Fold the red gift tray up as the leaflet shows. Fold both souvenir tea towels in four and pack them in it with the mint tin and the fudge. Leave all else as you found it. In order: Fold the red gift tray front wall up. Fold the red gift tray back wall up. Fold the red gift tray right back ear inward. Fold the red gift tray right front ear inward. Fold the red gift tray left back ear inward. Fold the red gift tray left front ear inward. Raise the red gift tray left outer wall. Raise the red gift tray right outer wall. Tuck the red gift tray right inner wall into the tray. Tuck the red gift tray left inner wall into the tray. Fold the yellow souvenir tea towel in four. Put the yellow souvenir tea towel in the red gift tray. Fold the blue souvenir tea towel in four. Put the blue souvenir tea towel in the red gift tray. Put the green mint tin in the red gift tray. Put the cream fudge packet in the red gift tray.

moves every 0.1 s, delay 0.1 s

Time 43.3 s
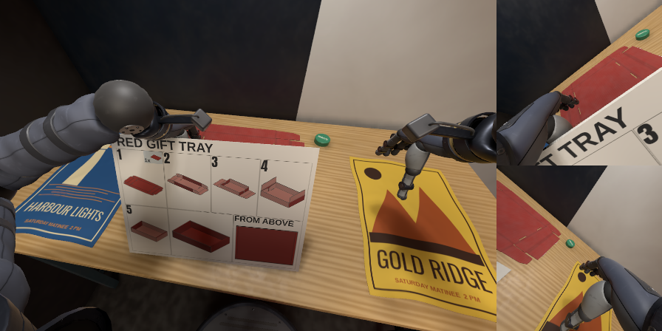C549 R577580318500600500512500599096t515488623i521606624m504606625r487607622l472604602e633572256 L464588338500600500488500401096t515512623i521394624m504394625r487393622l472396602e387568299 E507548

hold
E497510
E489534
E480561
E475576
E477569
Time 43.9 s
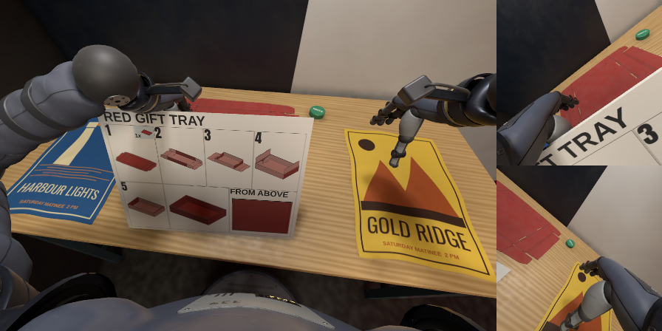C558 R572577324500600500507500600096t515488623i521606624m504606625r487607622l472604602e632569265 L459585338500600500493500400096t515512623i521394624m504394625r487393622l472396602e383565295 E504557

E485545
hold
hold
hold
hold
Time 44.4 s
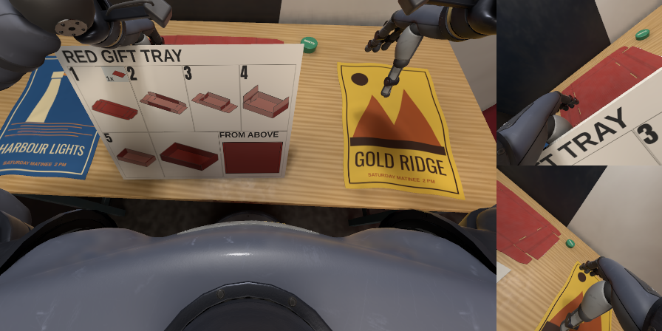C569 R566574332500600500500500600096t515488623i521606624m504606625r487607622l472604602e629566277 L452582338500600500500500400096t515512623i521394624m504394625r488393622l472396602e379562290 E500569

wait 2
R498494504e498494506 L500491510
R497488509e497488511 L500481521
R497485512e497486512 L500477526
R497486512e497486511 L500478525
R497486511e495489512 L500477522
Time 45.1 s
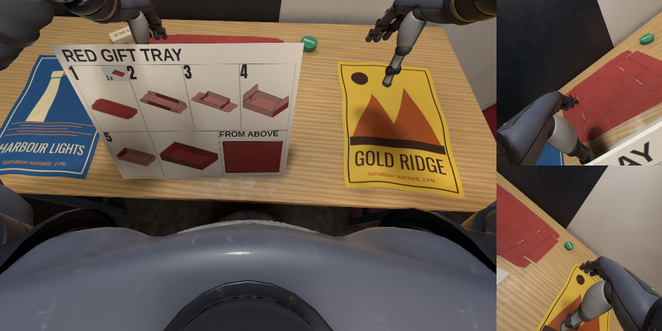C569 R565570335500600500500500600096t515488623i521606624m504606625r487607622l472604602e628562280 L452576345500600500500500400096t515512623i521394624m504394625r487393622l472396602e382559294 E500569

R497485510e496490511 L500476520
R497485511e495487511 L500475520
R497487511e494490511 L500477519
R498492506e496496507 L500486511
Re500499501
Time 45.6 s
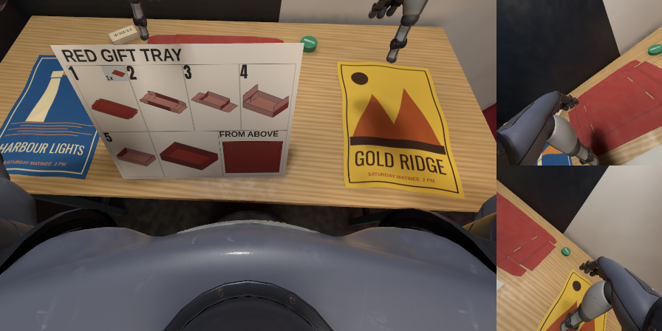C569 R563562341500600500500500600096t515488623i521606624m504606625r487607622l472604602e626556287 L452563357500600499500499400096t515512623i521394624m504394625r488393622l472396602e388554302 E500569

hold
hold
R500499500 L500499500
R500496501e500496500 L500496501e500496500
R500490500e500490500 L500490500e500489500
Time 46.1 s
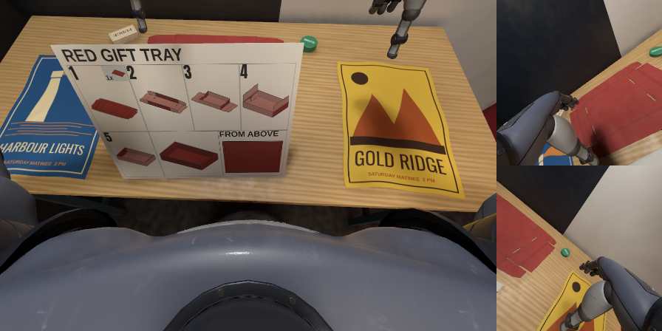C569 R563562341500600500500500600096t515488623i521606624m504606625r487607622l472604602e625555287 L452562358500600500500500400096t515512623i521394624m504394625r487393622l472396602e389552302 E500569

R500482499e500484501 L500483500e501484500
R500476499e499479502 L500476499e501479501
R500476500e499478502 L500476500e501477500
R500478500e499479501 L500478500e500479500
R500478500e500478500 L500478500e500479500
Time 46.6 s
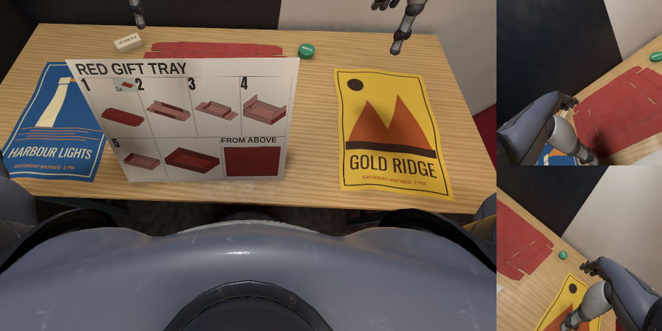C569 R563560341500600500500500600096t515488623i521606624m504606625r487607622l472604602e625554288 L452560358500600500500500400096t515512623i521394624m504394625r487393622l472396602e389551303 E500569

R499479500e500478500 L500479500e500479500
R500479500e500479500 L500479499e500479500
R500480500e500480500 L500480499e500480500
R500481500e500481500 L500480500e500480500
R500481500e500481500 L500481500e500481500
